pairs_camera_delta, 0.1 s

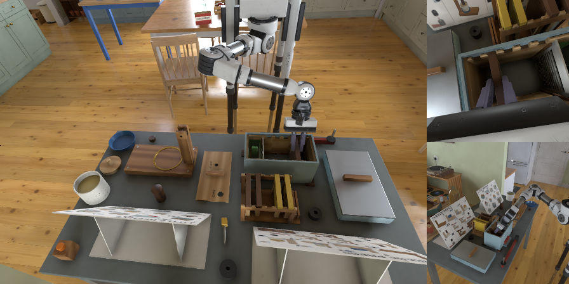R 331 24 913, 2 94 35, -99 -3 14, 20. Base. Camera 848, -8 -67 -74

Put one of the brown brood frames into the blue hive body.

position x=+0 y=+0 z=+0 grip=+11 | base forward=+0 left=+0 turn_left=+0.0
